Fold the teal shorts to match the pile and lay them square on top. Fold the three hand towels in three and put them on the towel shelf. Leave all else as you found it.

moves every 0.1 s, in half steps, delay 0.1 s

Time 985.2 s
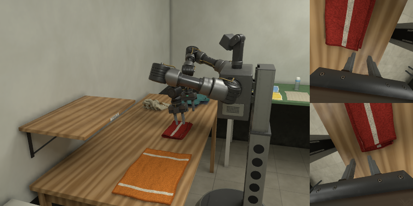C518 R561664709510598485415516550036e572568773 L536664645515599494594484469034e504570597

R498464556516528506500 L486462493506500515500
R499462554517528508504 L486462493506500515500
R501462553515528509500e540456511 L486462493505500513500
R501464551514526507500 L488466493503500514500
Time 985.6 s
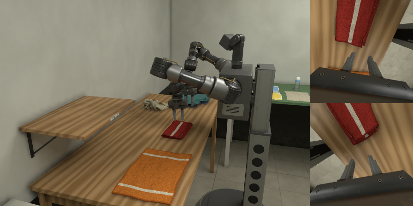C518 R560656721503600495427505568040e580559776 L533656644505600498595494468038e507562593

R500478533509518504500 L493478496
L498492499501502504503
hold
hold
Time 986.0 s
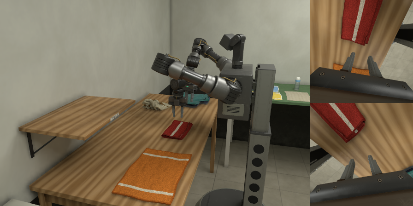C518 R560653726500600500434500575040e583556777 L532653643500600500595500468039e508560593

hold
hold
hold
hold
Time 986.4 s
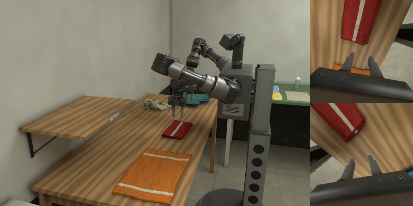C518 R560653726500600500434500575040e583556777 L532653643500600500595500468041e508560593

hold
B499500497
B495500489
B488500476
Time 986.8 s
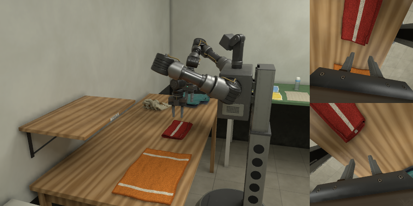C518 R561653727500600500435500576040e585556777 L532653644500600500594500466041e508560594

R504498501 L503498503 B482501462
R507498502 B477501449
R507498502 B472502440
B468502434
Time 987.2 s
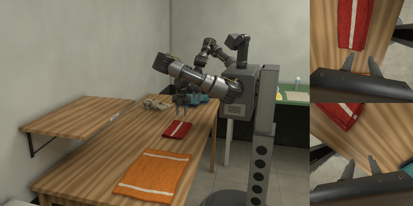C518 R586653733500600500448500585040e613556779 L544653657500600500588500452041e511560608

B466502428
B463503423
R502498500 L502498500 B463503421
B463503423
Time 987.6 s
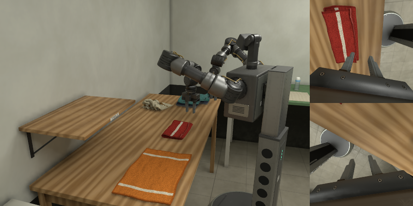C518 R617653735500600500466500594040e657556773 L560653668500600500576500435041e519560630

B465502426
B466502430
B470502436
B475502446
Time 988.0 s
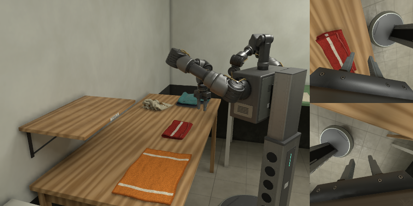C518 R652652729500600500488500599040e696556759 L582652677500600500560500420041e531560647

B479501457
R496502501 L496502501 B485501470
R494500500 L495502497 B492501483
B499500491
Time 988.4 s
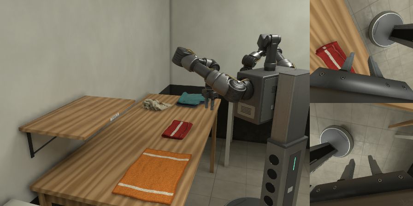C518 R663652725499600500496500600040e712556750 L589652678500600500553500415041e538560654

R494500501 B508500488
B520500474
R501502504 B532499458
B541498444
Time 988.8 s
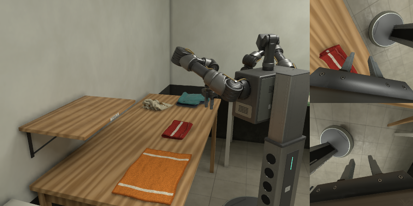C518 R666652731500600501502499600040e717556753 L589652689500600500548500412041e537560668

L502502510 B549497434
R503502503 B555497427
B558496425
B559496422
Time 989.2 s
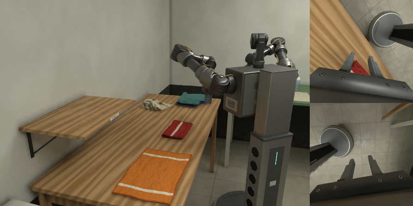C518 R679653749500600500522500598040e734556761 L596653724500600500530500405041e541560713

R502500500 B558496424
B553496431
B547497440
B538498452
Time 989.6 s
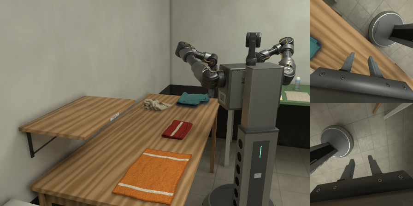C518 R697653765500600500541500591040e752556764 L610653757500600499510499400041e553560757

L499498494500500500500 B528499466
L497498495 B515499480
R497496497 B507499496
R497496495 L496498493 B506499511
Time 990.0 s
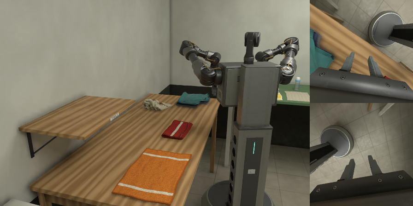C518 R703653770500600500547500588040e758556765 L615653767499600499503499400041e559560772

L497498495 B513500525
R495502503 B521500540
L496504509 B528501552
L496504507e501496498 B534501562
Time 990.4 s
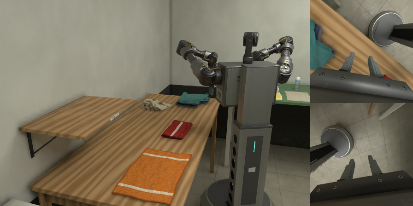C518 R692653781500600500538500592040e747556783 L606653770499600499513499401041e549560770

R498498500500498500500 L496500499500498500500e501492496 B539502570
R498498499 B542502575
B543503579
R498500500 B544503581
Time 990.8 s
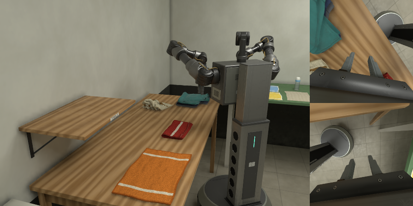C518 R666653804499600500517500598040e720557818 L584652775499600499534500406041e529559763

B544503579
B541503573
B537502567
B531502556
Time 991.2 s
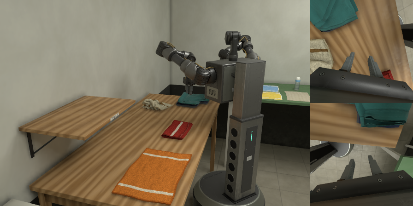C518 R635653822500600500496500600040e686557846 L561653776500600499553499415041e511559752

B526501546
L504498499 B519501535
B511501519
R506498499
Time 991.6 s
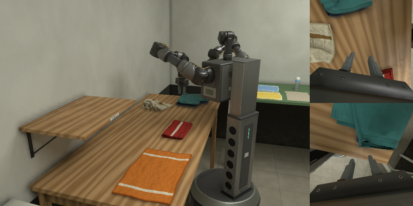C518 R619653828500600500485500599040e666557857 L550653774500600499562499421041e503559745

L506498499
hold
R502500500500502500500
hold
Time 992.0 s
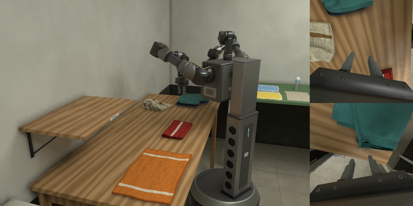C518 R620652828499600500486500599040e667556857 L551653774500600499562500421041e503559745

hold
hold
hold
R470502495501508504500 L476500520499512504500
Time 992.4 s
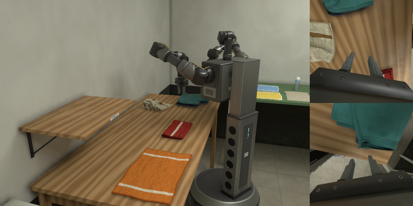C518 R620653828500600500486500599040e667556857 L551653774500600499562499421041e503559745

R436506493500518508500 L451500541498522509500
R418510492501522510500 L437500551496528509500e510492506
R418510494501522510500 L435500552495528512500e521476511
R422508493502522510500 L439498553497528511500e526476514
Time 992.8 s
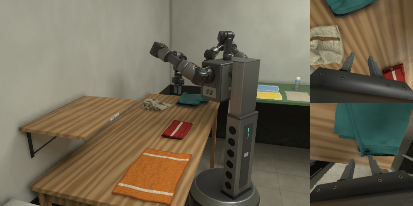C518 R605654827494600501500499600040e656558856 L539653784494600497547500412041e505557747

R424506492502522510500 L441498552497528513500
R421506491501522510500 L439498553497530511500
R419508492501522510500 L437500551497530511500
R419510492501522512500 L437500551497528511500
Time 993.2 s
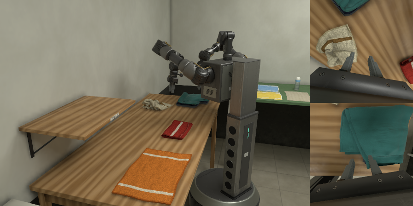C518 R590656825488599503516499599040e644561854 L527652794485599496528501404041e508556750

R422508493501522512500e445508479 L439500553499528513500
R424506492501522512500 L441498552499530513500
R424506492502520510500 L441502552497530511500
R427516490502518510500 L443514554499528511500e519512528
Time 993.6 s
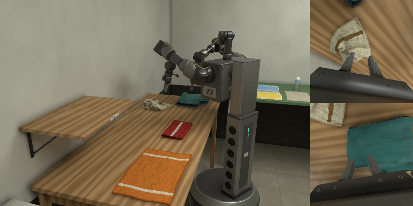C518 R574657823481598506530500595040e633563849 L515653805477597498508500400041e512557755

R434524490504516509500 L448526555502524510500e515520527
R438528491505514511500 L450532554503524512500e506534525
R439528489505514511503 L452534554503524512500e498546523
R439528489505514511500 L452536554503526512500e498548523
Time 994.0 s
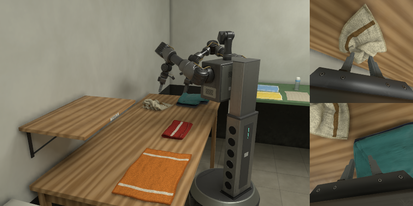C518 R560663821476596511541500591040e622568845 L504658816470595503491500400041e513564760

R437528489507514511500 L452536554504526509503e496546517
R437528489507514511500 L452536554504526509500e499548519
R439528487506512509500 L452534554502524510500e499556519
R439528489504512509500 L454534553503524512500e499558519
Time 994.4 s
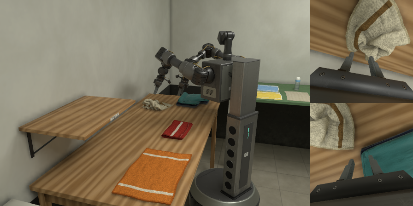C518 R548668819471594518549499587043e612574838 L494665827465593510473501404044e513574765

R439528489505514511500 L454536553503524512500e500560516
R437528489505514511500 L452536555504524509500e502560516
R441526488504514509500 L455534551504524509500e504558517
R463514493504508507500 L473520532e502538510
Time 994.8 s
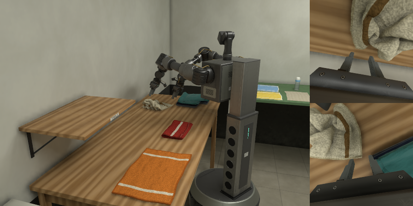C518 R535674817467591524557500582043e603581830 L484672837461591518457500410044e514586768

R487506497 L491508513503506503500
hold
hold
L502500500500500500500
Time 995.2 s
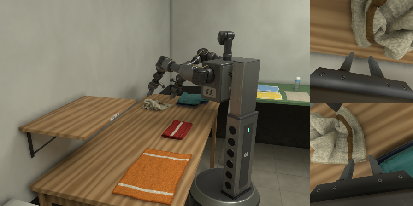C518 R534675816465590525558500581043e602582829 L483673839461590520455500411044e514588768

R498508500500502498500 L499512502500494500500
R494526501497506495500 L500530506500482498500
R492540502494510493500 L500546508498474499497
R491544504494510493500 L501550510498472499500
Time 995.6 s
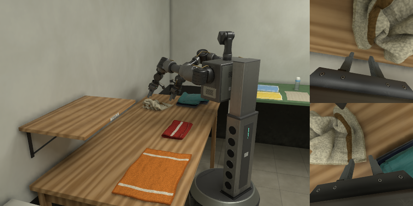C518 R533679817469592524561500579043e600586827 L483678840460590515464500407044e519594773

R493534504497508495500 L502540508500476500500
R496518501 Le524542513
hold
Le498522500
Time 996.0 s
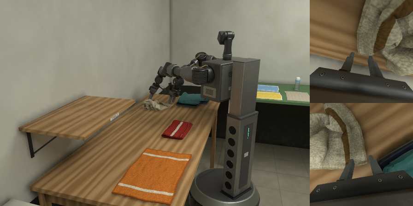C518 R531684817472593524564500577043e598590825 L483684841459590511475500403041e525603777

hold
Le495522497
hold
Le495520495
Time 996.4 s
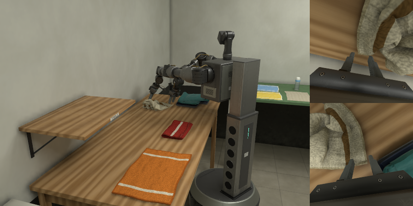C518 R532684817472593524564500577043e598590825 L483684841459590511474500403041e525607776

L500498500e495514495
Le492522492
Le489524488
Le487518489
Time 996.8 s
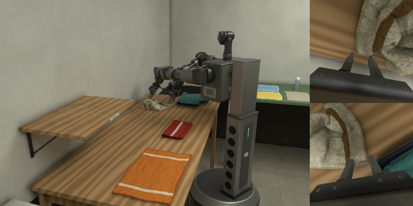C518 R531684817472593524564500577043e598590826 L483684841458590511474500403041e523610775

Le486520487
Le488522486
Le486526485
Le488530485
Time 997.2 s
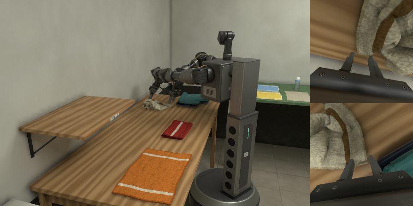C518 R531684817472593524564500577043e598590826 L483684841459590511474500403041e520614772

Le487536483
R500500500500500500497 Le490536484
R498510500498502499500 L499512502500492500500e505526497
R494526501495506497500 L500530506500482498500e526510514
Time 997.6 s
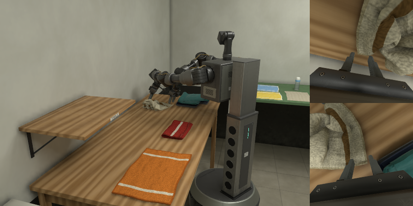C518 R531685817472593524565500576043e598590825 L483684841458590510476500403041e519620770

R494532501497506497500e492536492 L502536508500480498500
R497524503e498532499 L501524504
R500516500e503526505 L500514502
R500510500e500514502 L500510500
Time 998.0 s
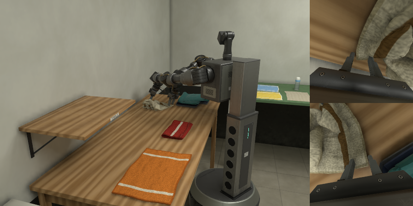C518 R530690818475594523567500575040e597597825 L483690842459591506485500401041e523621772

R501510498 L500510500
R500510500500500500493 L500510500500500500490
R500510498 L500510498500500500490
R499508496500500498490 L499508496500500500490
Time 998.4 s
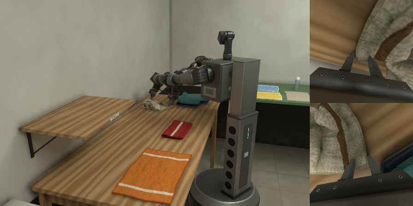C518 R530691817474594523567500575033e597598825 L483691841458591506485500401032e524621772

R497508497500500498500 L499508496500500500494
R497508497500500498490 L499508494500500500490
R497508495500500500490 L499508494
R497508497500500498494 L499508494500500498490
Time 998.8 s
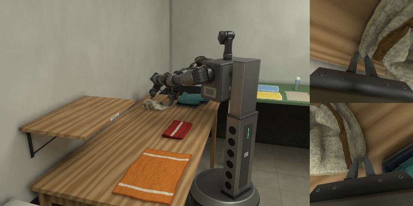C518 R530691816474594523567500574013e596598824 L483691840458590506485500401015e522623771

R497508497 L498508492500500498490
R495508497500500498495 L499508494500500498495
R495508495 L499508494
R495508495 L499508494500500500495
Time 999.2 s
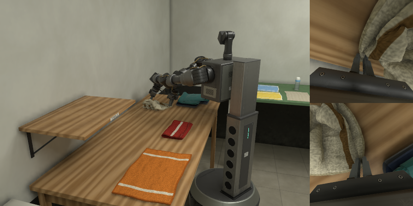C518 R529691816475594523567500574008e596598823 L483691839458591506485500401010e521623771

R495508495 L496508493500500500495
R494508493 L496508493
L496508493500500498500
hold
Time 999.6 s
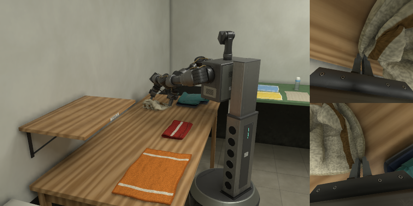C518 R529691815475594523567500574008e595598822 L483691839458590507484500401006e520624769

L497508497500500498490
hold
R500498500498498500500 L499498496
R503482503498494499500 L498480492500498498500
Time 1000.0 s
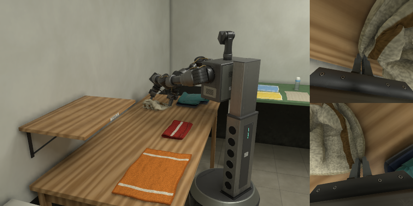C518 R529691815475594523567500575007e595598822 L483691838458591507485500401005e520624769

R506468507500492498500 L499464490500496498500
R510458508500490498495 L501454489500496498500
R512456507500490500500 L503452489500496498500
R511456510500490500500 L501454489500496498500
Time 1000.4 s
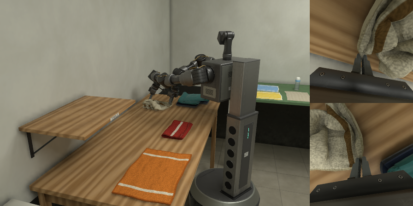C518 R530683817474594521562500579005e598592826 L483683836459591505487500401005e518620769

R509458510500492498500 L500456492500496498500
R509458510498492499500 L500456492499496496500
R510460508498492499500 L504456491e501486504
R510462508500490498500 L505456495500498498500e504518499
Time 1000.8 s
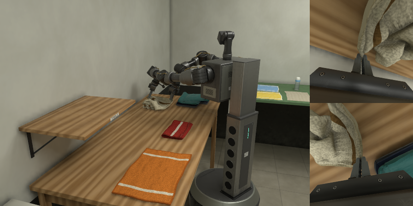C518 R532675819473595518557500582004e601586830 L483674834461592504489500401005e517615770

R508464508500490498500 L504460493500496498500e512544499
R508462508500490498500 L499460488e521546503
R508460508500492498500 L497460486500496500500e526538506
R511458510500492498500 L497460488498494499500e525520510
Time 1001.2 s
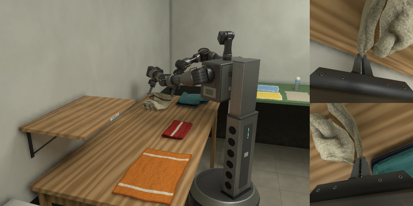C518 R534667820473595516552500586004e605580832 L483665833462592504491501400005e521623770

R510466506500492500500 L500466492e517500510
R505480503500494500500 L501480496
R500494502
hold
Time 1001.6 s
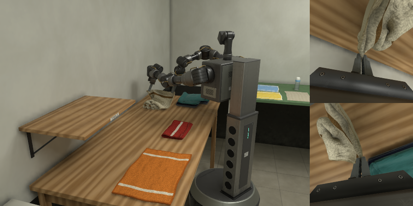C518 R535662821473595515548500588004e607576833 L483660832463593502493499400005e523623772

hold
hold
hold
L500500500502498500500
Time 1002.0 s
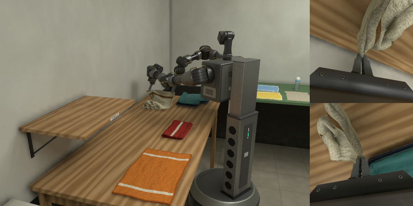C518 R535663821473595515548500588004e607576833 L483660832463593502493499400005e523623772

hold
L500504500501500498500
R496504501 L499514504501506496500e494510493
R494506501 L496524509502512493500e488514486
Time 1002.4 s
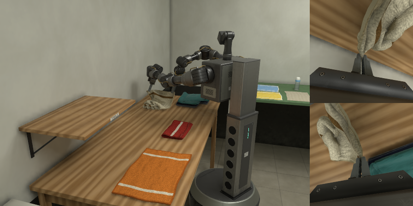C518 R535663822473595515548500588004e606577833 L483662832465594504491500400005e523624771

R492508502 L492530510502514491500e483516484
R492508502 L491530513504512491500e483512484
R492510502 L493532514504512491500e484506486
R495506503 L495524514504512491500e487502489
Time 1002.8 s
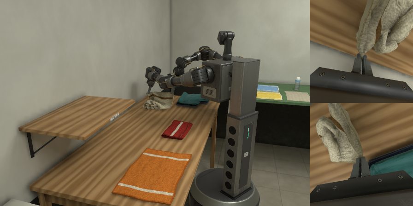C518 R533665822473595515548500588004e605578832 L481668835470595507483502401005e519626768

L498512507e492498494
R500500500
hold
hold
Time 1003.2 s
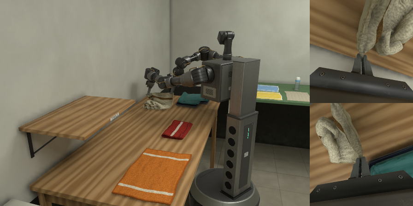C518 R533665822473595515548500587004e605578832 L481670835473596509480504402005e518626767

L500500500
L500500502500502500500e494484501
Le486462503
Le484450504
Le486448503
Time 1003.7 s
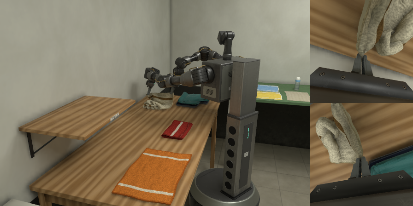C518 R533665822473595515548500588004e605579832 L481670836473596509479503402005e516620768

Le491450504
Le493454506
Le500460506
R500500500 L502498500e502464508
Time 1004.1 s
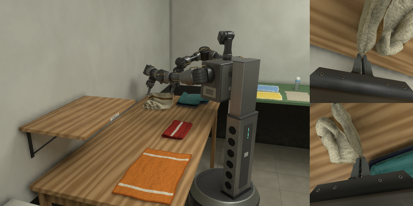C518 R533665822473595515548500587004e605578832 L481670836473596509480504402005e515611769

Le506466509
Le507468511
L500498500e509468512
Le513472511
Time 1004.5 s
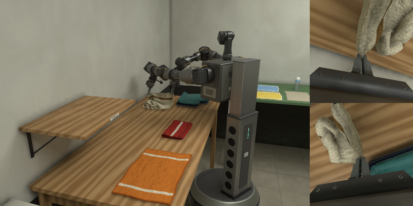C518 R533665822473595515548500587004e605579832 L481670835473596509480504402005e516604771

hold
Le513482509
hold
Le512484507
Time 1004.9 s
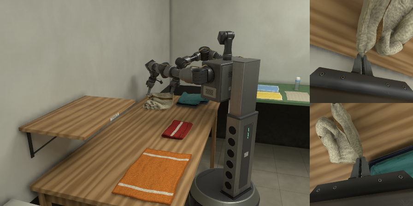C518 R533665822473595515548500588004e605579832 L481670835473596509480504402005e519600773

hold
hold
Re500500500 Le502490501
hold
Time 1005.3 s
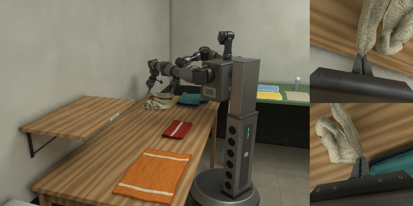C518 R533665822473595515548500587004e605579832 L481670836473596509480504402005e520599773

hold
hold
hold
R505484505503488495500e500500502 L504484491505494495500e465482476
